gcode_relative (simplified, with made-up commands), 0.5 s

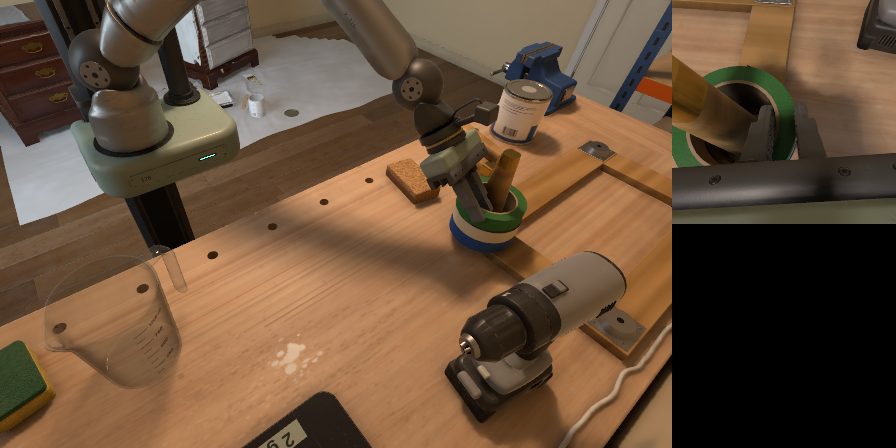R 671 378 97, 69 14 -71, 20 -98 1, 18. Camera 884 -94 519, -55 44 -71, 60 80 3

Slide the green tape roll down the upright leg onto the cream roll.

G91 G1 X0.0 Y0.0 Z-2.6 A-0.1 B0.0 C0.0 S33.1
